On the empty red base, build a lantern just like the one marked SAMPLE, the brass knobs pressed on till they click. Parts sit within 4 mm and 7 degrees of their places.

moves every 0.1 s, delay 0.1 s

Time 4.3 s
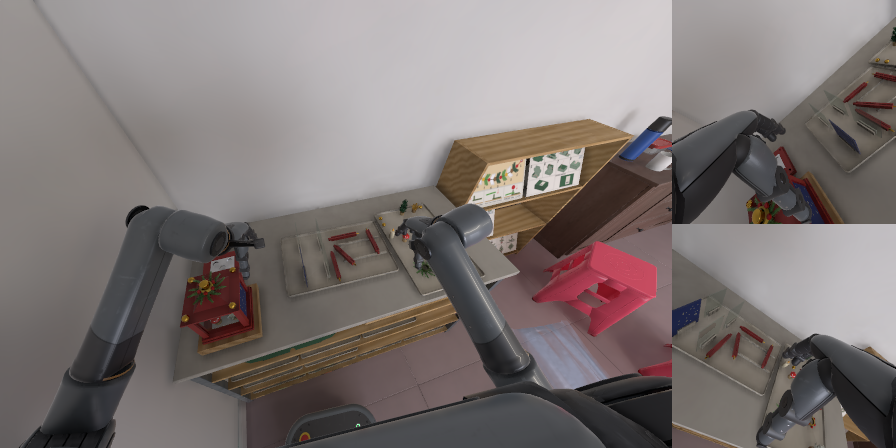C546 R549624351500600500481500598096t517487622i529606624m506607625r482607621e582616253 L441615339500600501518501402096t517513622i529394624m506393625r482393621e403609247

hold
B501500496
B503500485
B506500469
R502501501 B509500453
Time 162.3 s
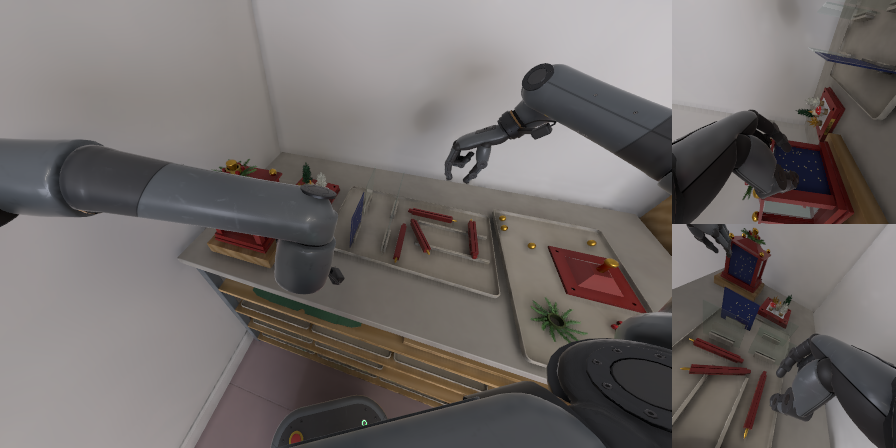C546 R582585380496599488414503551013t517525624i525566625m506544575r487540567e612538288 L469586342441567546471535411017t517477624i525431625m506456575r487460567e407526294

R541532488493502503500
R530542491493502503500
R519548494494502503500
R510542498496502502500
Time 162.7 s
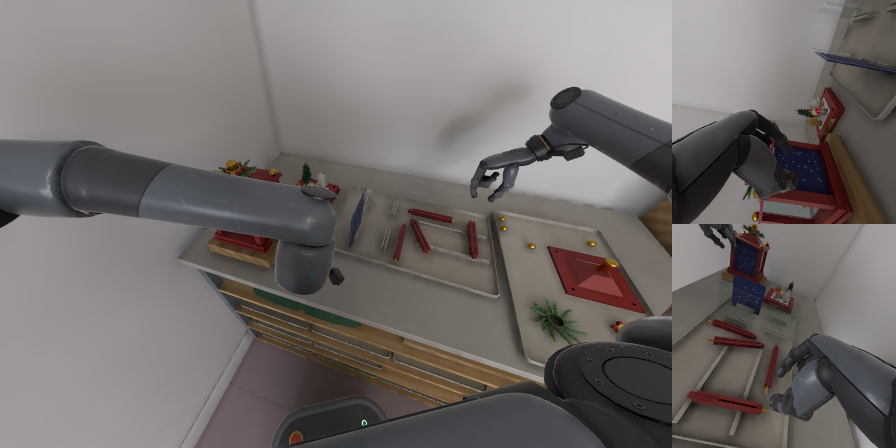C546 R600598374490597479416503553013t517525624i525566625m506544575r487540567e613542288 L469586342441567546471535411017t517477624i525431625m506456575r487460567e407526294

R504530500497501501500
R500515500
hold
hold
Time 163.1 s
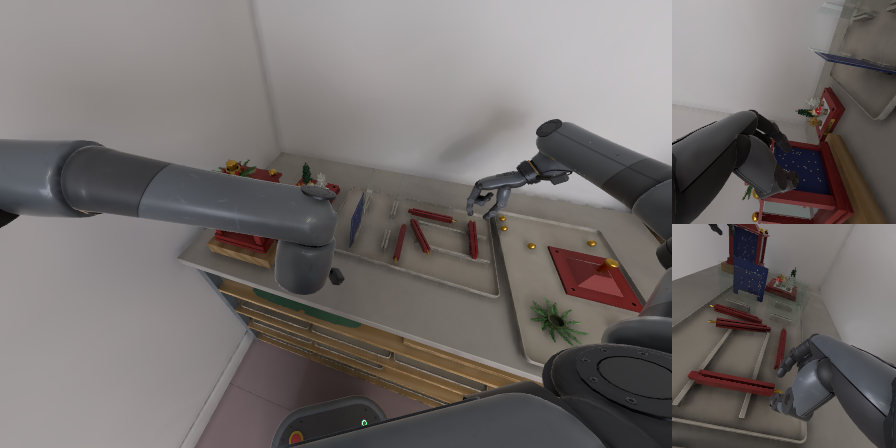C546 R602611373488596474416504555013t517525624i525566625m506544575r487540567e611549291 L469586342441567546471535411017t517477624i525431625m506456575r487460567e407526294

R500499499
R501500499
hold
hold
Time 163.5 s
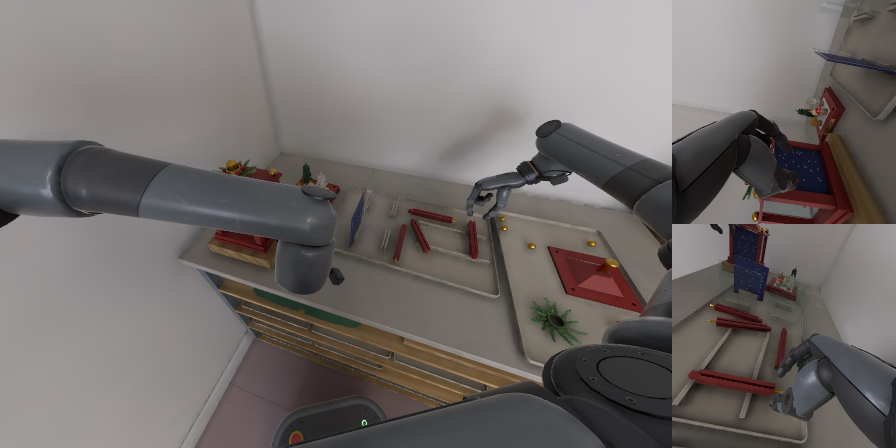C546 R602611373488596475416504554013t517525624i525566625m506544575r487540567e612548291 L469586342441567546471535411017t517477624i525431625m506456575r487460567e407526294

hold
R499499500
R498501500
R495509497500499500500
R492517494500498500500
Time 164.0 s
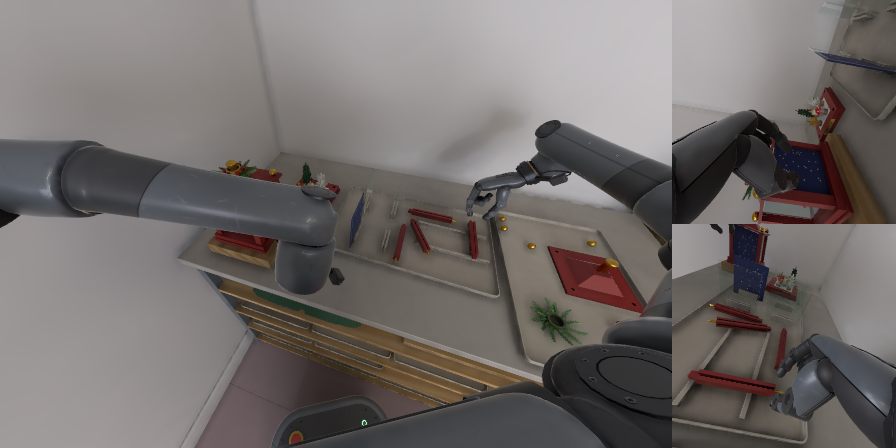C546 R602612373488596475416504554013t517525624i525566625m506544575r487540567e612548291 L469586342441567546471535411017t517477624i525431625m506456575r487460567e407526294

R494518495
R497514498
R499508499
R500502500
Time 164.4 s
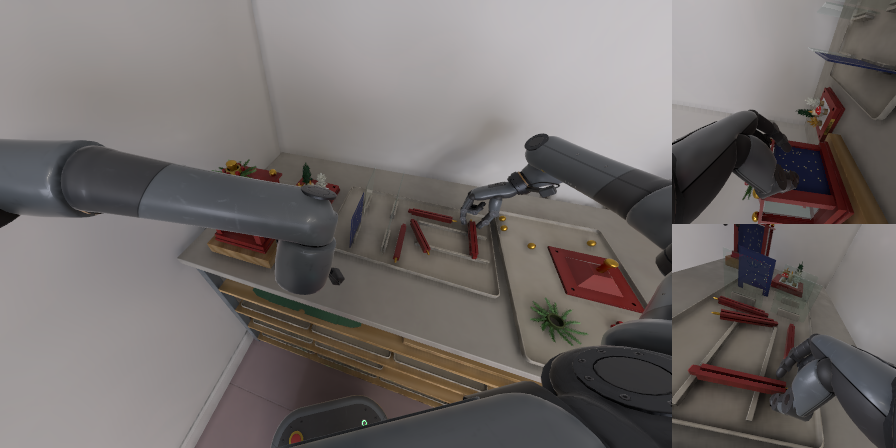C546 R600619371489596474415504553013t517525624i525566625m506544575r487540567e612551290 L469586342441567546471535411017t517477624i525431625m506456575r487460567e407526294

hold
Rt500503500i500497500
Rt500505500i500495500
Rt500505500
Rt500504500i500495500
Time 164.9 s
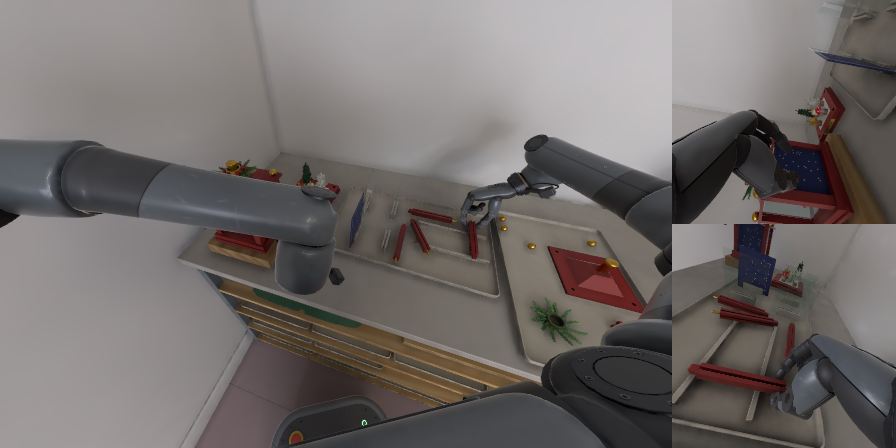C546 R600619372489596474415504553009t517529624i525563625m506544575r487540567e612551290 L469586342441567546471535411017t517477624i525431625m506456575r487460567e407526294

Rt500504500i500495500
Rt500504500i500495500
Rt500501499i500499499m500500499
Rt500500499i500499499r500500499
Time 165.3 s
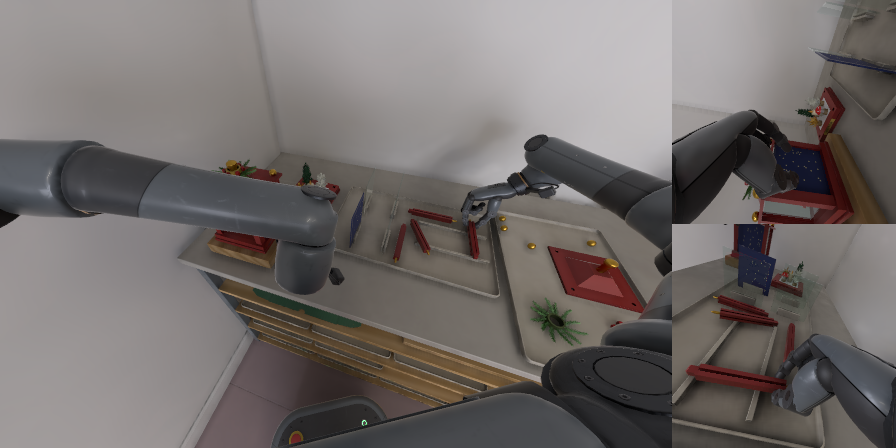C546 R600619372489596474415504553004t517531624i525560626m506544575r487540567e612551290 L469586342441567546471535411017t517477624i525431625m506456575r487460567e407526294

Rm500500498
R500500500
Rr500500499
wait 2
R499487498e502490497 Le500500500
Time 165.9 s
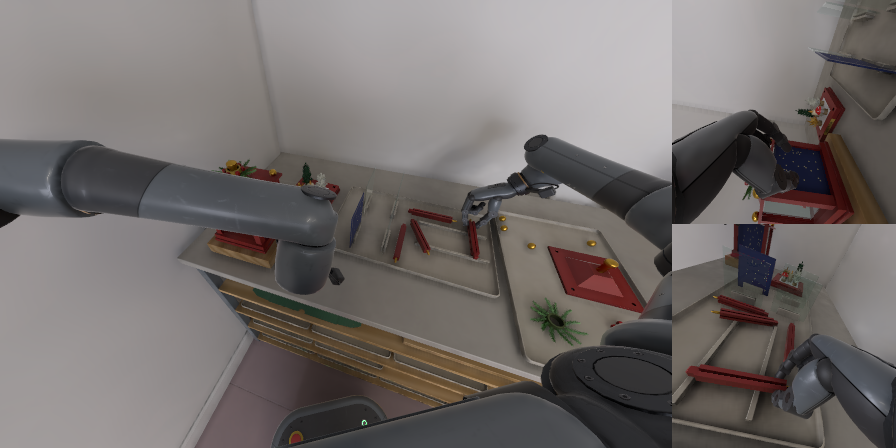C546 R600619372489596474415504553005t517530623i525560625m506544573r487540565e612551290 L469586342441567546471535411017t517477624i525431625m506456575r487460567e407526294

R498473495e505483492
R497463492e506478487
R497459489
R496458487
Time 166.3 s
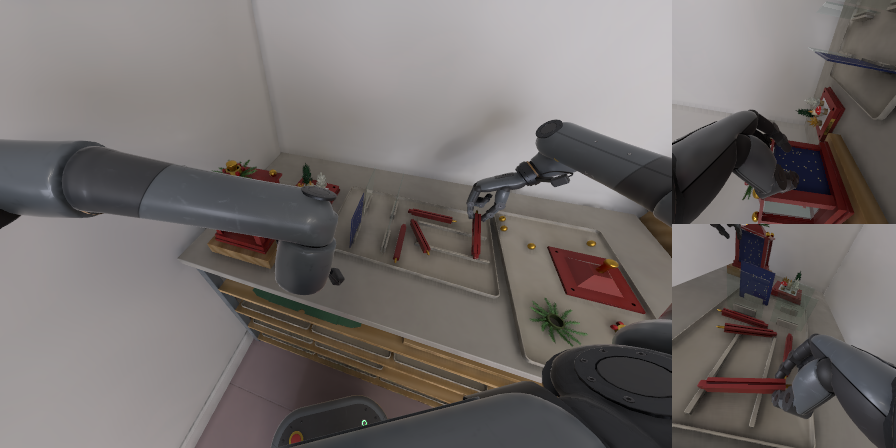C546 R599607369489596475415504553005t517530623i525560625m506544573r487540565e614545287 L469586342441567546471535411017t517477624i525431625m506456575r487460567e407526294

R494459484t501501500
R493460481
R494460480
R494459483501500500500
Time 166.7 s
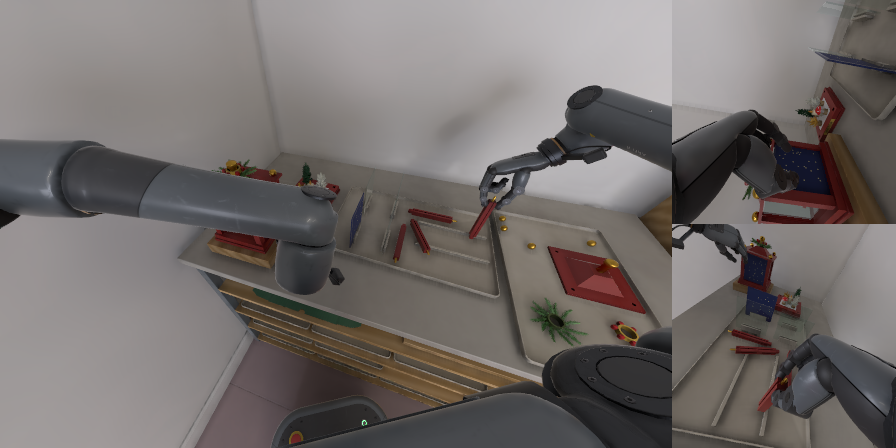C546 R596589362489596475415504553005t517530623i525560625m506544573r487540565e616534278 L469586342441567546471535411017t517477624i525431625m506456575r487460567e407526294

R495456487502500500500
R496451493504500499500
R495449499506500498500t500501500
R484454508507500497500
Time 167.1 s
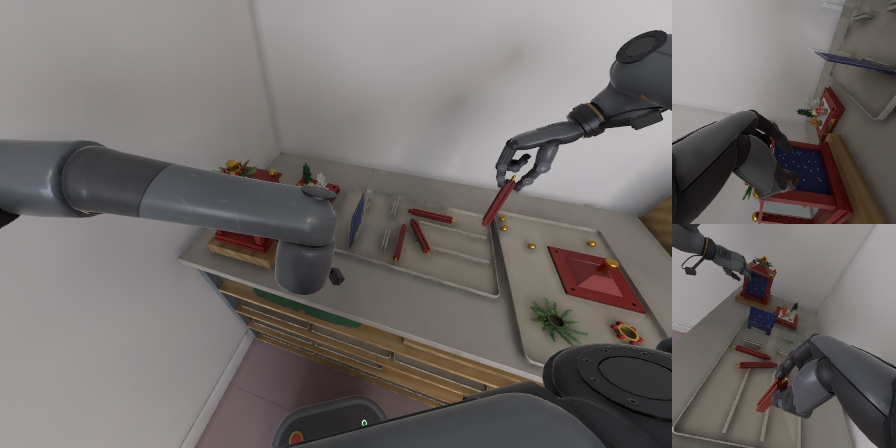C546 R595569358490598480416502554005t517530623i525560625m506544573r487540565e616525270 L469586342441567546471535411017t517477624i525431625m506456575r487460567e407526294

R471463516507501497500
R461476522507501498500
R456486526508501498500
R454493527507500498500
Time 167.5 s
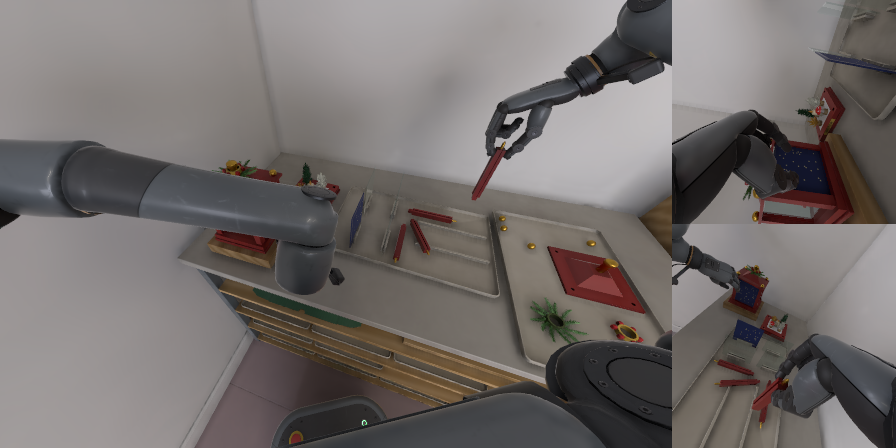C546 R581555365494599491416500555005t517530623i525560625m506544573r487540565e616525272 L469586342441567546471535411017t517477624i525431625m506456575r487460567e407526294

R454497527507500498500
R453500527507501498500e491512529
R453501527507501498500e488510529
R454500527507501498500
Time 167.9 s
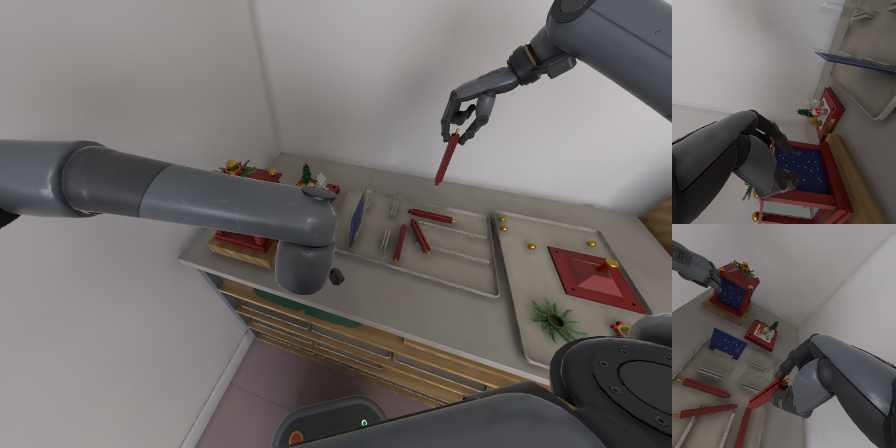C546 R561554378497600500417498555005t517530623i525560625m506544573r487540565e613532284 L469586342441567546471535411017t517477624i525431625m506456575r487460567e407526294

R454500527507501498500
R453501528507500498500
R453501528507500498500
R454501528507501498500
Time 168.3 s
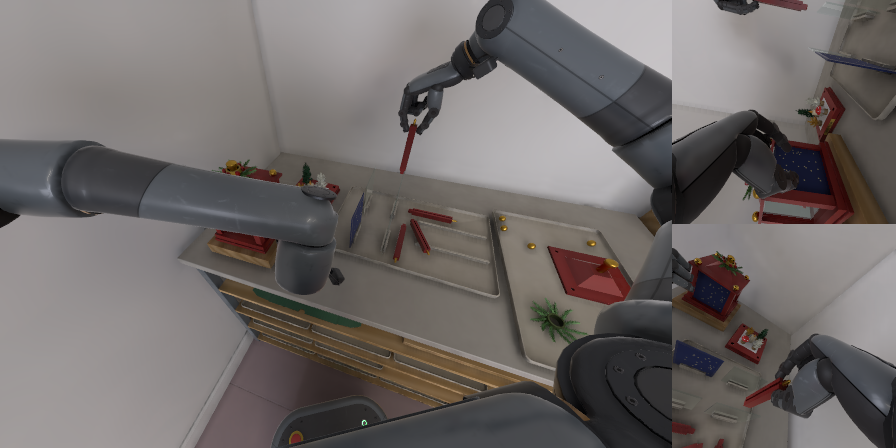C546 R541554390501599510417495555005t517530623i525560625m506544573r487540565e605537299 L469586342441567546471535411017t517477624i525431625m506456575r487460567e407526294

R454501528507501497500
R453502528507501497500e467501527
R454504527507501498500
R455509527508501498500
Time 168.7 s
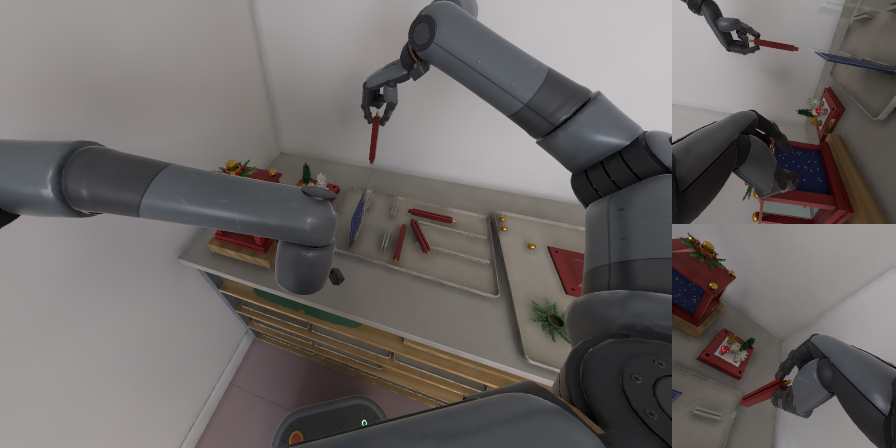C546 R520554402505598519417493556005t517530623i525560625m506544573r487540565e591539312 L469586342441567546471535411017t517477624i525431625m506456575r487460567e407526294

R457516526508501497500
R462528523509501497500
R469535519509500497500
R484525511506500498500
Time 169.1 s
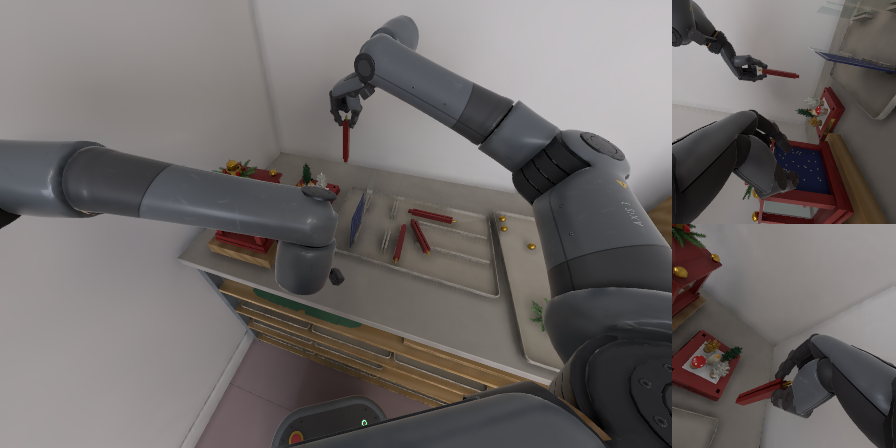C546 R502562413509595531417490555005t517530623i525560625m506544573r487540565e577542320 L469586342441567546471535411017t517477624i525431625m506456575r487460567e408526294

R497510504
hold
hold
hold
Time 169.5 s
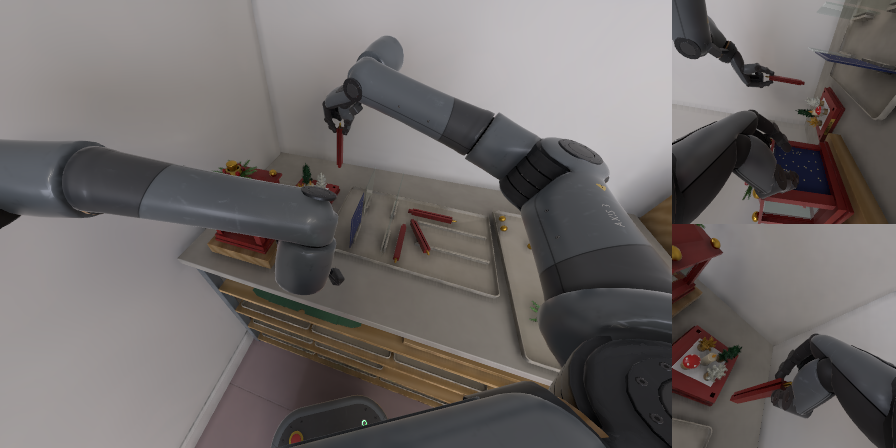C546 R500566415510593534417489555005t517530623i525560625m506544573r487540565e574545322 L469586342441567546471535411017t517477624i525431625m506456575r487460567e407526294

hold
R499501500
R499501500
hold
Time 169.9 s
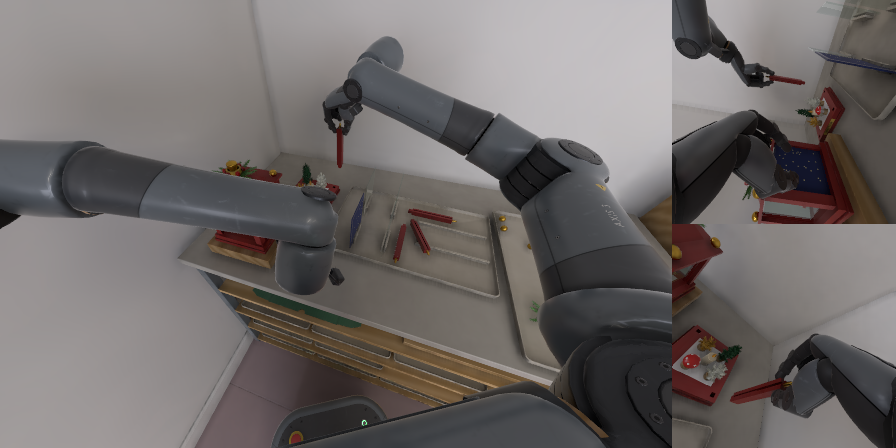C546 R500567415510593534417489555005t517530623i525560625m506544573r487540565e574545321 L469586342441567546471535411017t517477624i525431625m506456575r487460567e407526294

Rt499501500
hold
hold
R496521502503500499500t501505499i500496499m500500499r500500499
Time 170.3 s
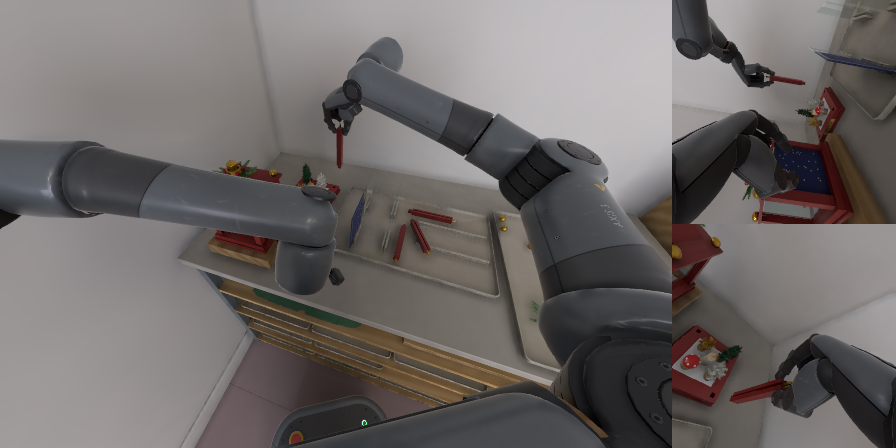C546 R499567415510593534417489555005t516530624i525560625m506544573r487540565e574545322 L469586342441567546471535411017t517477624i525431625m506456575r487460567e407526294

R492541504505501498500t501509498i499492498m500500497r500500497e501517499
R493542503505501498500t501509497i499492497e502515499
R497529501t501509497i499492497m500500497r500500497e503512498
R500515499t502509498i499491497m500500497r500500497
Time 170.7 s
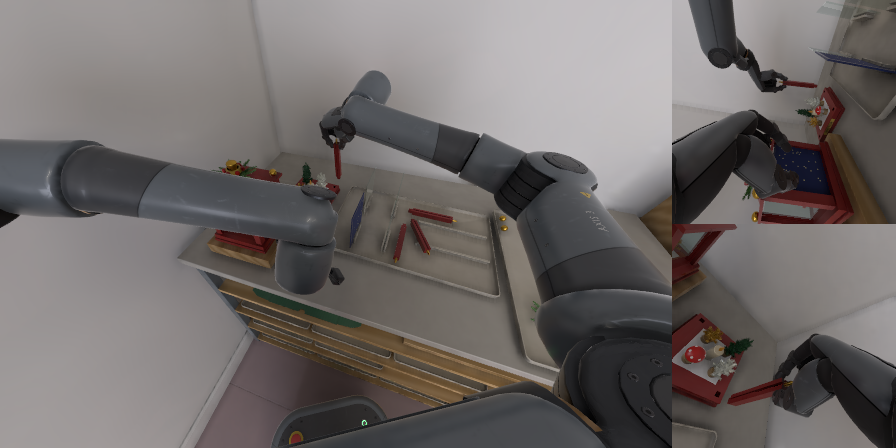C546 R497581416513591540418488555003t516532623i525559625m506544570r487540563e574549321 L469586342441567546471535411017t517477624i525431625m506456575r487460567e407526294

Rm500500497
Rm500500497r500500497
hold
Rt503509498m500500497r500501498
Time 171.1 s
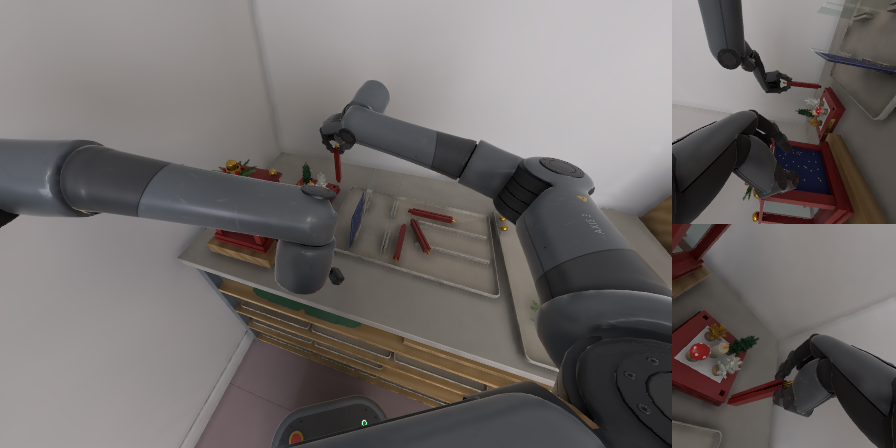C546 R497583416513591540418487555003t516532623i525559625m506544567r487540559e574552321 L469586342441567546471535411017t517477624i525431625m506456575r487460567e407526294

hold
hold
Rm500501498r500501499
hold
R500499500
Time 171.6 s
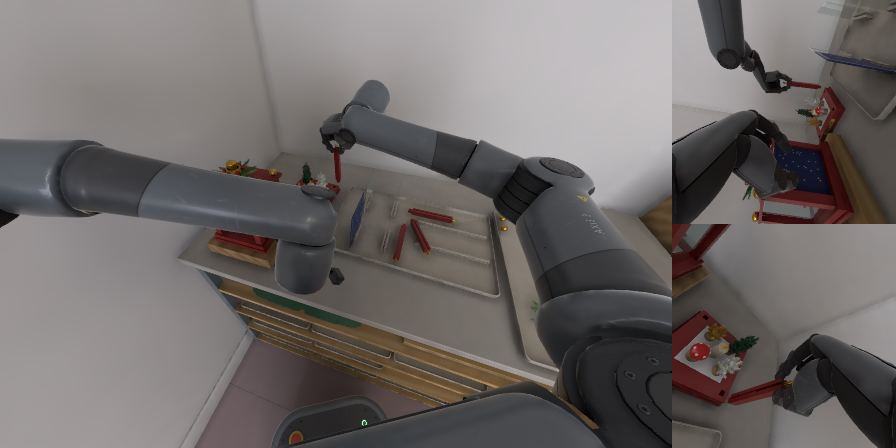C546 R497583416513591540417487555003t516532623i525559625m506545564r487542557e574551321 L469586342441567546471535411017t517477624i525431625m506456575r487460567e407526294

hold
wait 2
R498500500499502501500
R497500501497504503500
R495501501496505503500
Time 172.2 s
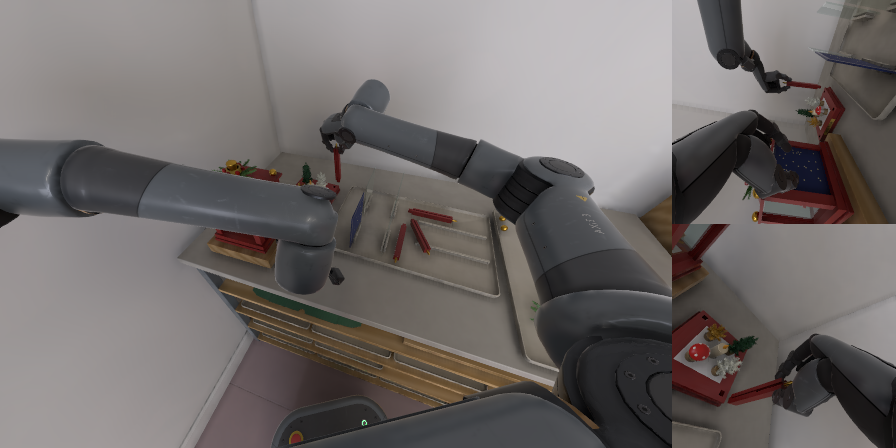C546 R497583416512591539418487556003t516532623i525559625m506545563r487542557e574551321 L469586342441567546471535411017t517477624i525431625m506456575r487460567e407526294

R495502501496506503500
R497503501497504503500
R499503500
hold
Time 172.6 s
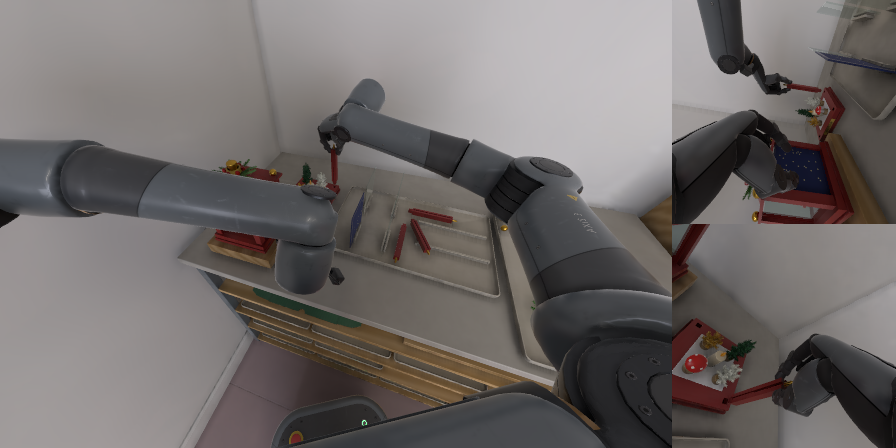C546 R495584417511594533423487563003t516532623i525559625m506545563r487542557e572552322 L469586342441567546471535411017t517477624i525431625m506456575r487460567e407526294

R500500500500501500500
R500500500
hold
hold
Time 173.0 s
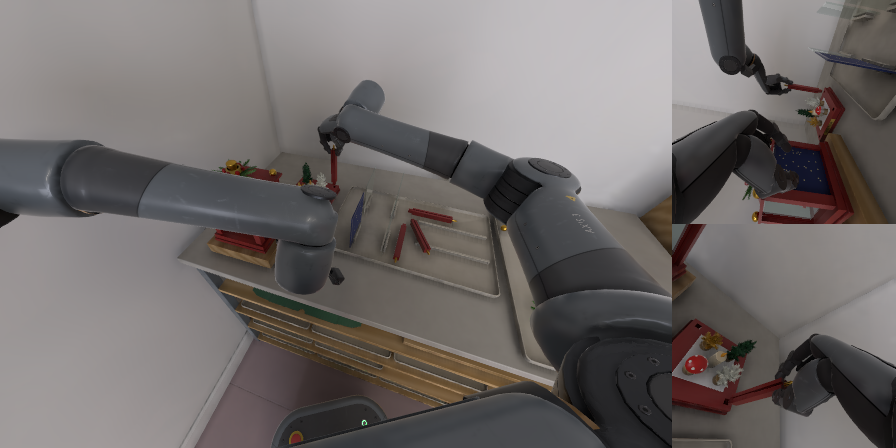C546 R495584417510594533424486563003t516532623i525559625m506545563r487542557e571552322 L469586342441567546471535411017t517477624i525431625m506456575r487460567e407526294

hold
R500502500499500500500
R500504500498500501500
hold
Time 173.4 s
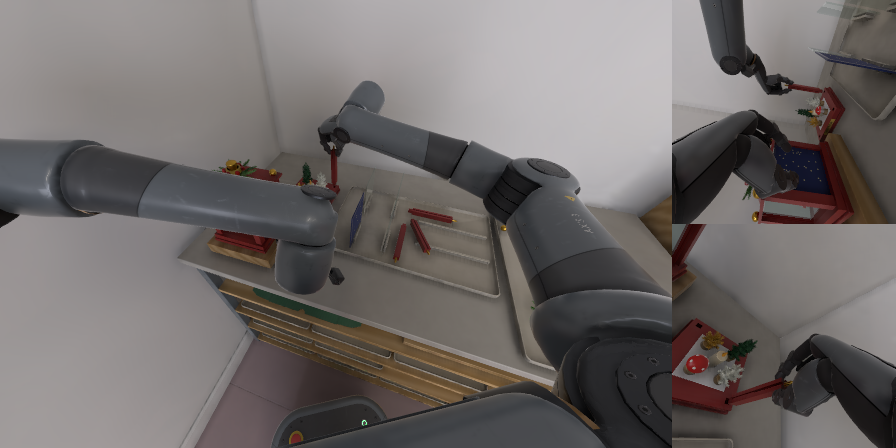C546 R495585417510594532424487564003t516532623i525559625m506545563r487542557e571552322 L469586342441567546471535411017t517477624i525431625m506456575r487460567e407526294

hold
hold
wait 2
R500501500
R500503500501500500500
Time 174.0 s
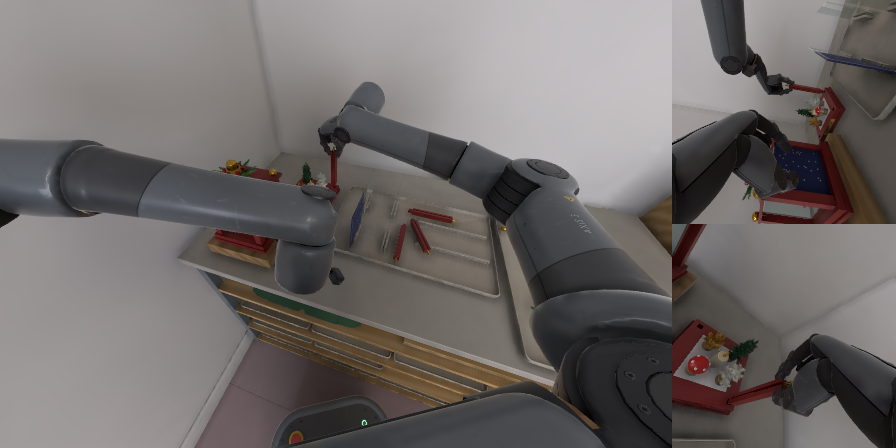C546 R495586417510595531424487564003t516532623i525559625m506545563r487542557e571553322 L469586342441567546471535411017t517477624i525431625m506456575r487460567e407526294

R500504500
R500504500
R500505500
R500505500t504509498r500501499
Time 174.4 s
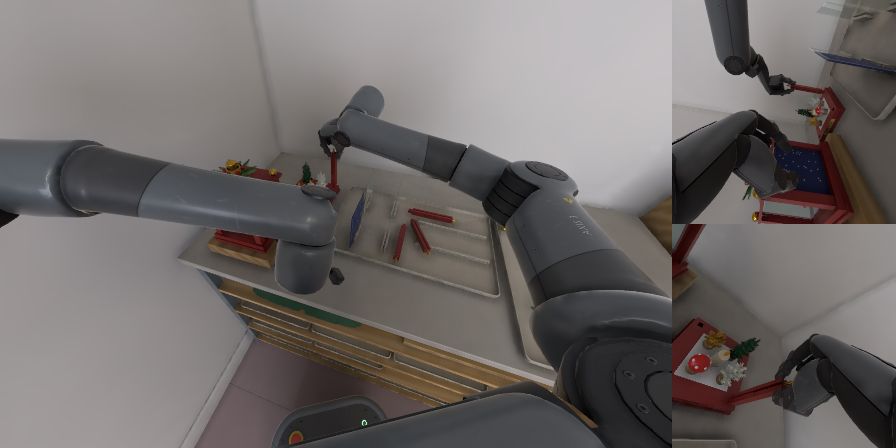C546 R495587417510594532424486564003t516532623i525559625m506545563r487542557e571554322 L469586342441567546471535411017t517477624i525431625m506456575r487460567e407526294

R500503500
hold
hold
hold
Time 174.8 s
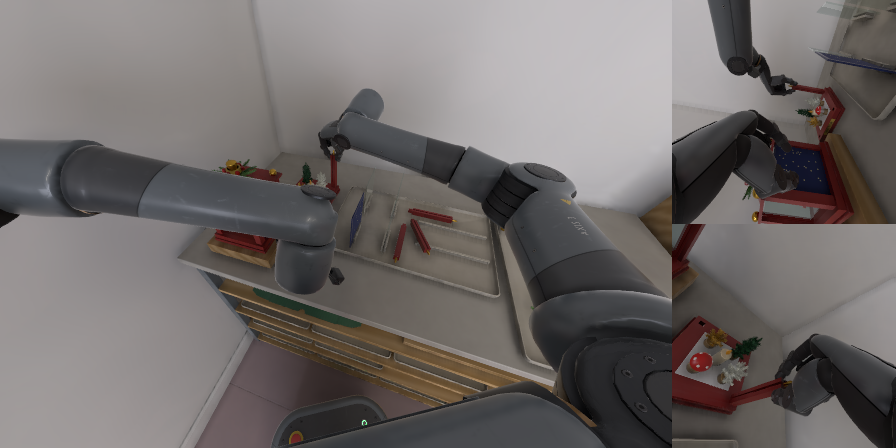C546 R495589417510594532424486564003t517532624i525559625m506545563r486543556e571554322 L469586342441567546471535411017t517477624i525431625m506456575r487460567e407526294

hold
R500503499t501505499i500495499
R500505499t499500500i500499500
R500504500t500499500i500501500
Rt500498500i500501500
Rt501498500i500502500
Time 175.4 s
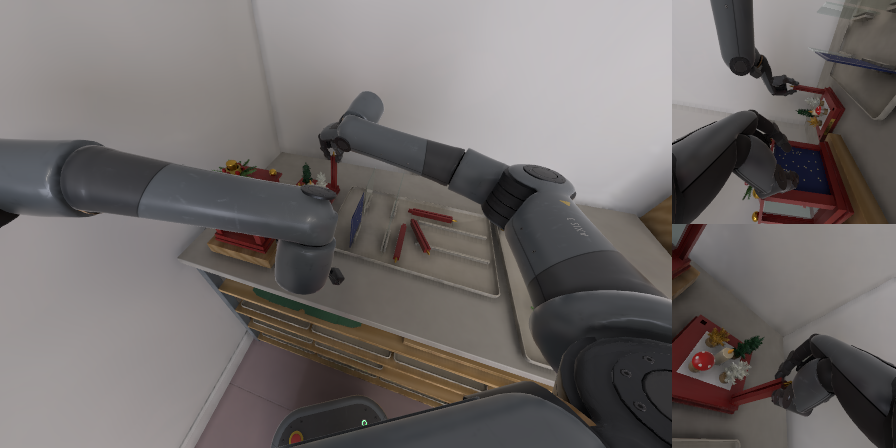C546 R495590417510594532424486563005t517531624i525560625m506545563r486543556e571555322 L469586342441567546471535411017t517477624i525431625m506456575r487460567e407526294

Rt501497500i500503500
Rt501494500i501507500m500499504r500499504
Rt500495500m500498507r500499505
Rt499497500m500499508r500499505
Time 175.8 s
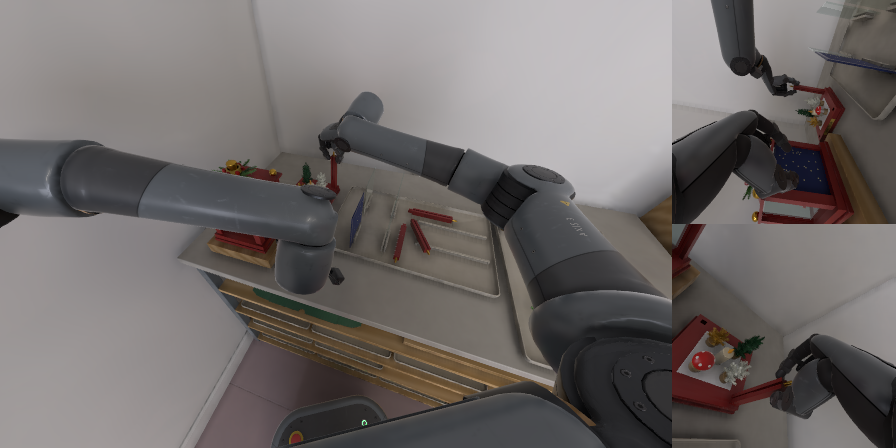C546 R495590417510594532424486564012t518527624i525565625m506544565r487542558e571555322 L469586342441567546471535411017t517477624i526431625m506456575r487460567e407526294

Rm500500507r500499506
R500498500m500500505r500499505
R500490500r500499504
R500480500t500501500i500499500m500500502r500499502
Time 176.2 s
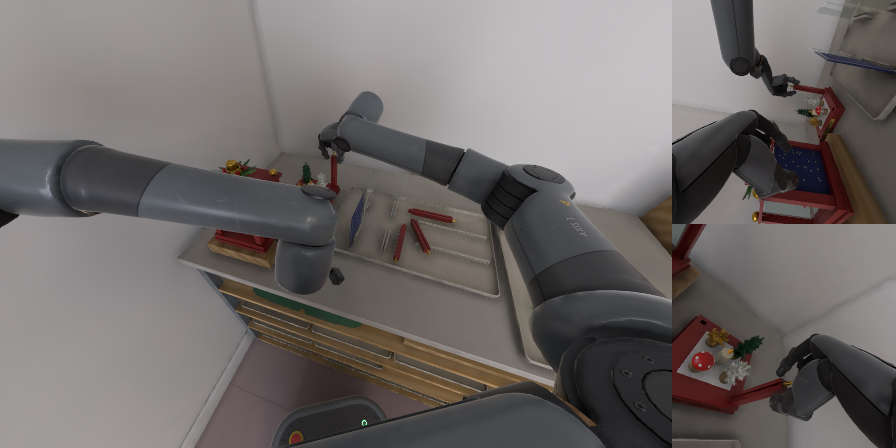C546 R495589417510594532424487563015t517525624i525568625m506543573r487541565e571555322 L469586342441567546471535411017t517477624i525431625m506456575r487460567e407526294

R500473499499499500500
R503471497497498500500r500500501
R514475487494496501500
R526482475491494502500
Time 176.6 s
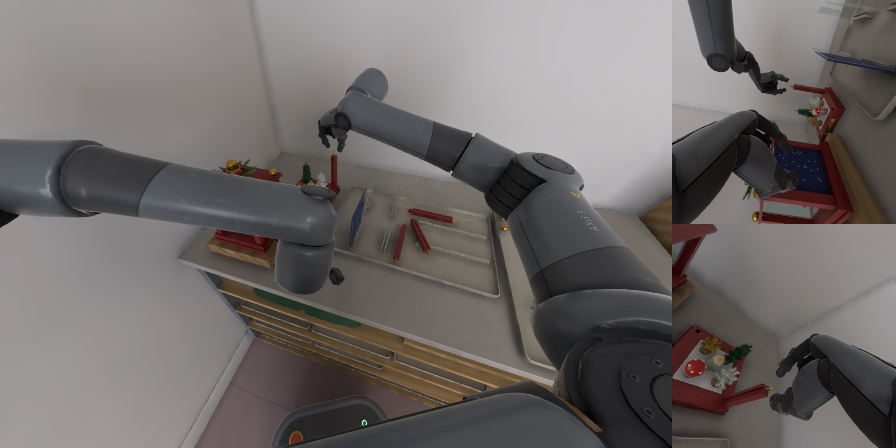C546 R496578416509595529423488562013t517526624i525567625m506544575r487540566e571550322 L469586342441567546471535411017t517477624i525431625m506456575r487460567e408526294

R536493467489493502500e537491485
R539501463489493502500
R539506461490493501500
R538506461490493501500
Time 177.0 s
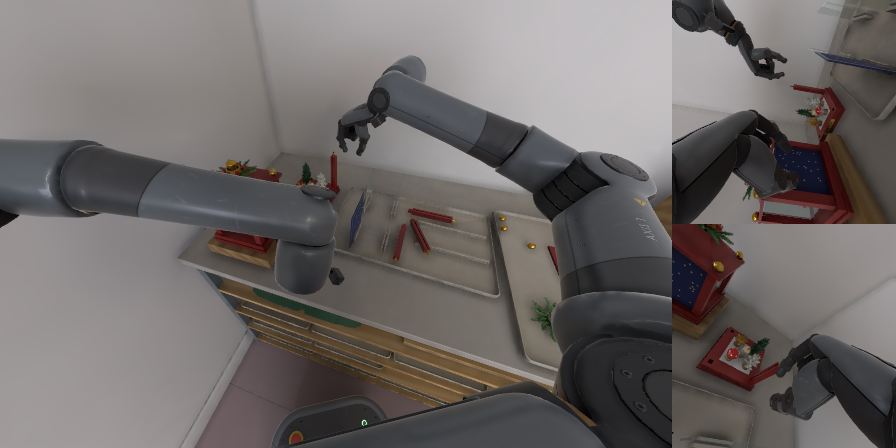C546 R511576401504599516417494555013t517526624i525567625m506544575r487540567e585547316 L469586342441567546471535411017t517477624i525431625m506456575r487460567e407526294

R537506462489494502500
R537506462489494502500
R538507462490493501500
R539507462490493501500
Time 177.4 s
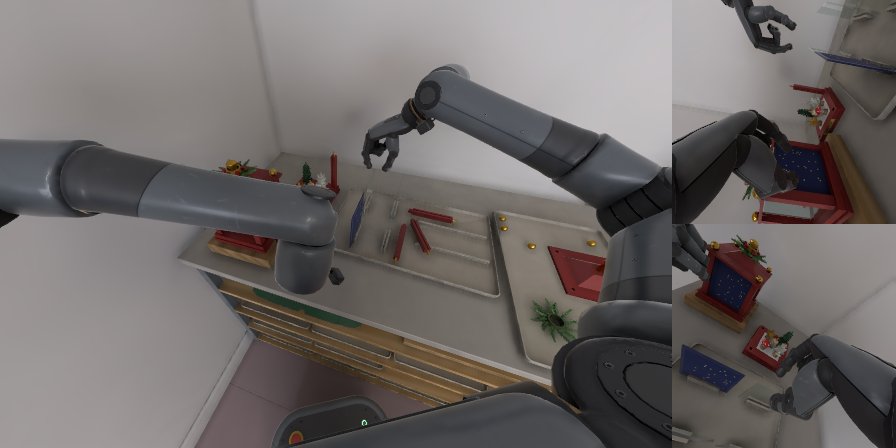C546 R527578384500600502412499548013t517526624i525567625m506544575r487540567e600546305 L469586342441567546471535411017t517477624i525431625m506456575r487460567e407526294

R538507462489493501500e523488469
R538509462489493502500e519485471
R537514463488493502500
R535520465487493502500
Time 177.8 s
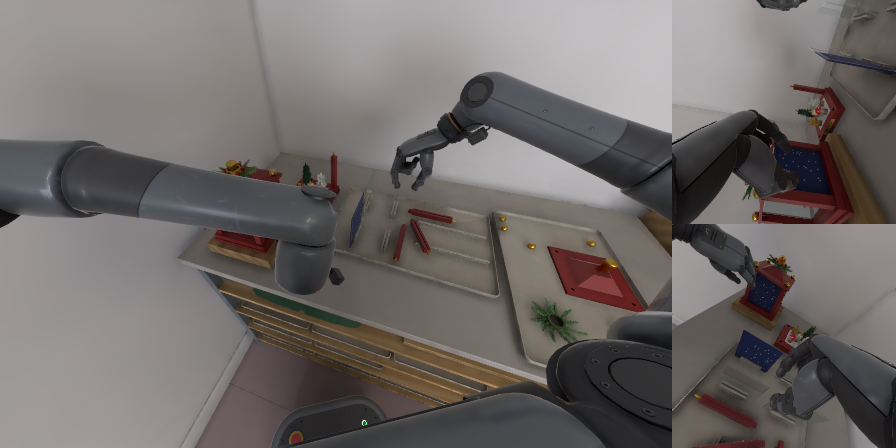C546 R543582368498599488408503538013t517526624i525567625m506544575r487540567e611541291 L469586342441567546471535411017t517477624i525431625m506456575r487460567e407526294

R531529470487492502500
R527538475487492502500
R520545482487492502500
R513548489488492502500
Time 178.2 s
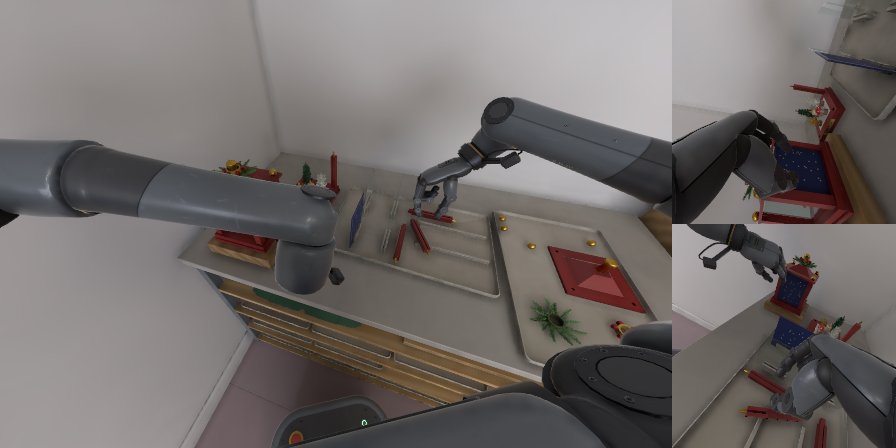C546 R556595355498595470404506526013t517526624i525567625m506544575r487540567e615540284 L469586342441567546471535411017t517477624i525431625m506456575r487460567e407526294

R506541495491494501500
R502529498494496500500
R500515499
hold
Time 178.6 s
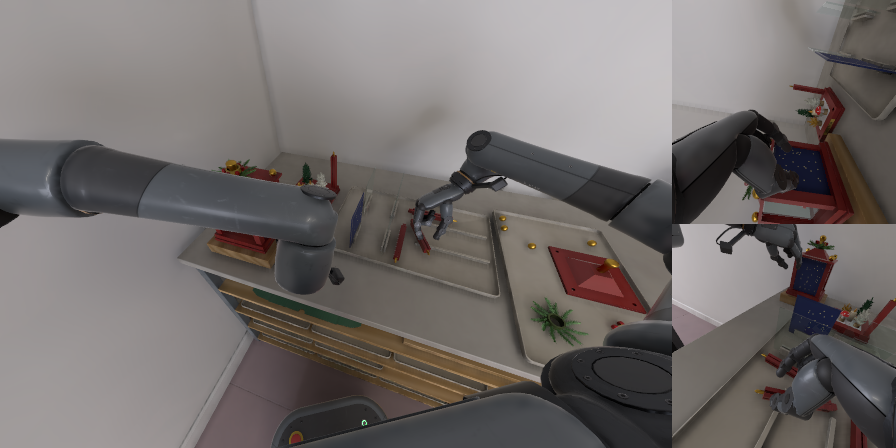C546 R558611352499591458402507517013t517526624i525567625m506544575r487540567e613549289 L469586342441567546471535411017t517477624i525431625m506456575r487460567e407526294

R501500499
hold
R500500500
hold
hold
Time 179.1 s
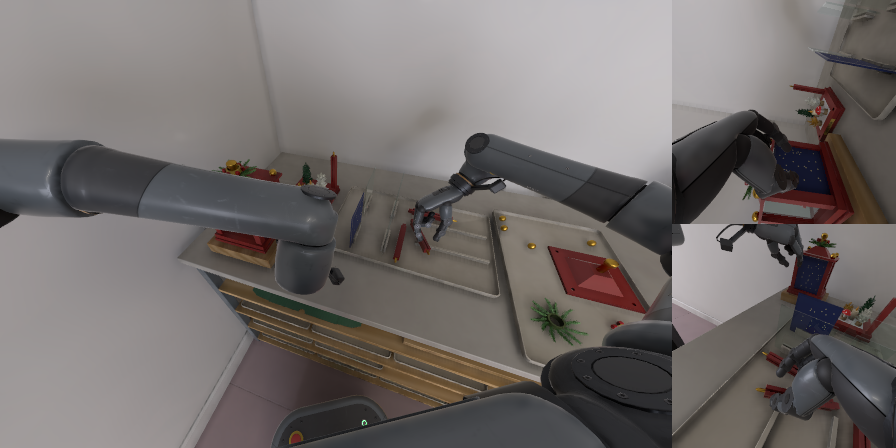C546 R559611352499591458402507518013t517526624i525567625m506544575r487540567e613550289 L469586342441567546471535411017t517477624i525431625m506456575r487460567e407526294

hold
R499508496
R499516492500501500500
R500517493
R500513496
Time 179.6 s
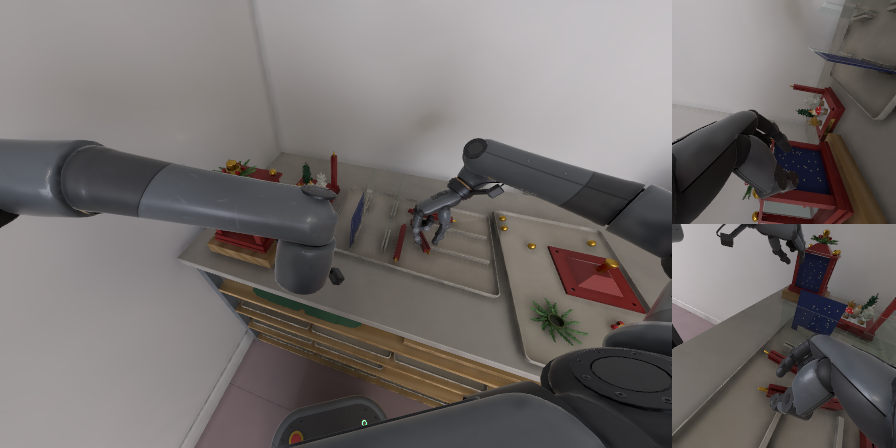C546 R558615350499591458402507518013t517526624i525567625m506544575r487540567e613551288 L469586342441567546471535411017t517477624i525431625m506456575r487460567e407526294

R500507499
R500503500
hold
Rt500503500i500496500
